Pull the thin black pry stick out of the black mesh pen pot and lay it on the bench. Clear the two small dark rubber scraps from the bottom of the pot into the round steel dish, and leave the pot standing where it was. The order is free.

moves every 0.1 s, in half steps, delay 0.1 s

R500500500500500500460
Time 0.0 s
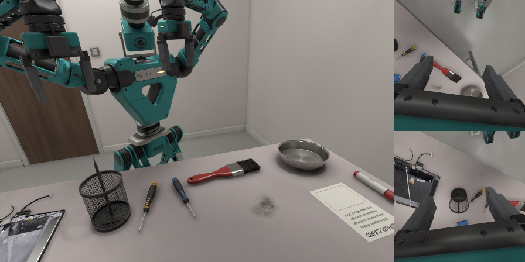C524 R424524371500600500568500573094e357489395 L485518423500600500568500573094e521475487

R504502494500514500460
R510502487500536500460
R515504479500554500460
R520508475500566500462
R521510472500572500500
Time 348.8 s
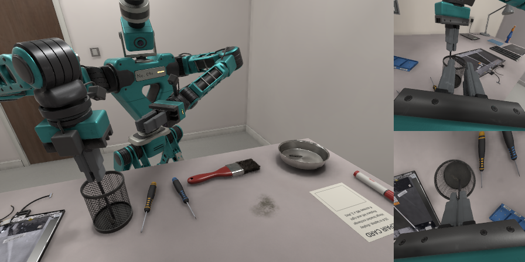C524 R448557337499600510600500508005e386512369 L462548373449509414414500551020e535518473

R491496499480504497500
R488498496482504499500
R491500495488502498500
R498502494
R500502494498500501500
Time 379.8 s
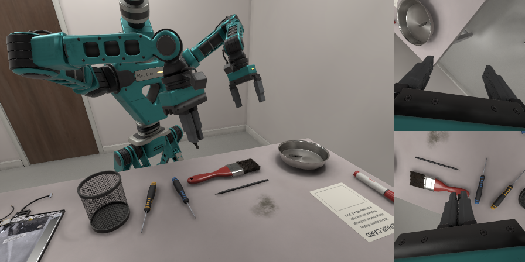C524 R503555366525596490430511430007e417501372 L550556441525593474434536566093e546489529

R604514538479478476500 L546496598502488499500e510552600
R601516537481480473500 L545496594502488499500e503556594
R602516534481480473500 L542498587503490501500
R600520533479478476500 L533500571503492501500
R599524531479478476500 L525500552500494500500
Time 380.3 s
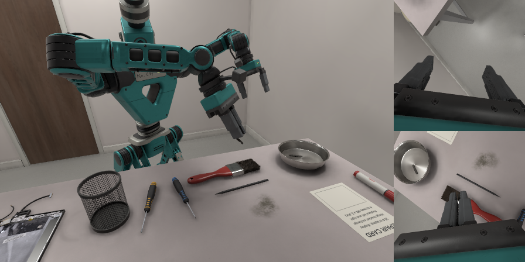C524 R532560377549585480448510415007e434504377 L562555466528593477428536559093e546503554

R596528530479478474500 L514500529
R596532530479478474500
R597538528479480476500
R595546526483482479500e565548538
R584554520488490487500e564552545
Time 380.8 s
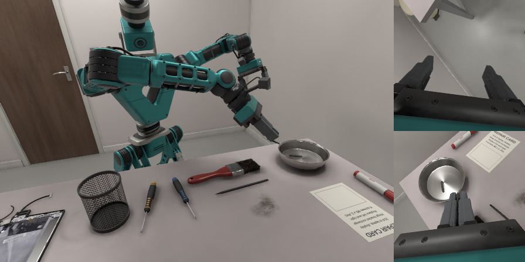C524 R561571387571567479470501405007e452515385 L564555472528593478427536557093e545505557

R567558512e556552548
R547552505e540546540
R530542499499500498500e526536528
R517530495
R509522494
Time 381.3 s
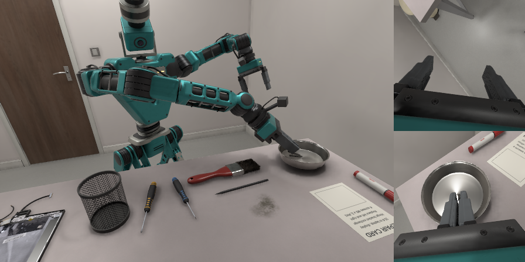C524 R573583389573565479472500404007e463527395 L564555471528593478426536557093e545505557

R505510496
L500500500
R500500500
hold
hold
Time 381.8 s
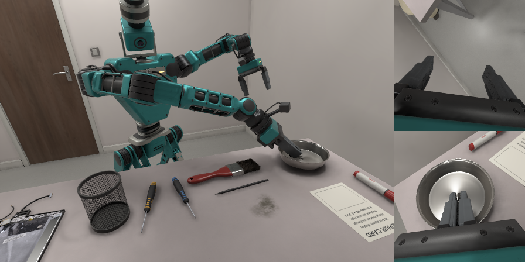C524 R574585389573564478471500404007e463528396 L564555471528593478427536557093e545505557

R499502498
R499504498500500500509
R500504500
R500502500
hold
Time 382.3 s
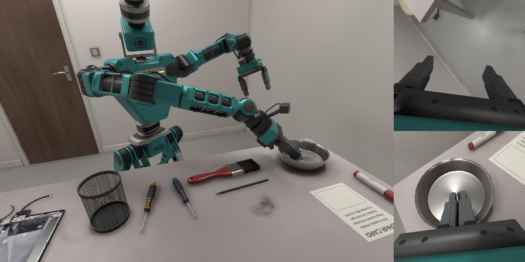C524 R574585389573564478471500404016e463528395 L564555471528593478426536557093e545505557

hold
hold
R496488501
R492474501
R484456504 L500500500
R475444508
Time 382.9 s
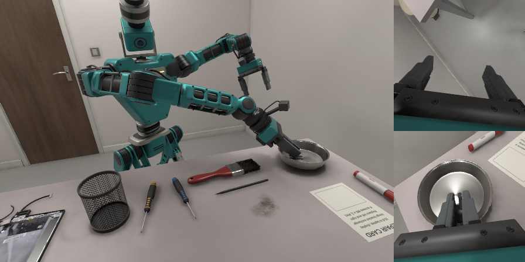C524 R572582389573564478471500404016e461524393 L564555471528593478426536557093e545505557

R461432511
R451426513500500500540
R446428515500500500540
R443432519500500500540e453442476
R445440518501500502540e454444482
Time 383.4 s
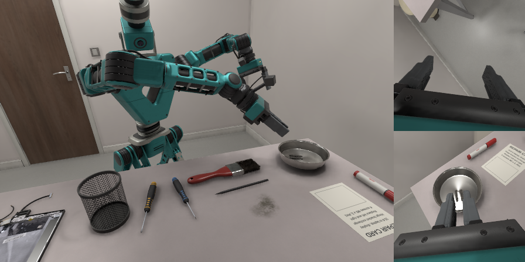C524 R560562393574564478471500404027e449509385 L564555471528593478426536557093e545505557

R448448515501500502540
R458460513500500500540
R469472508500500500540
R483486505501500502536
R494496502
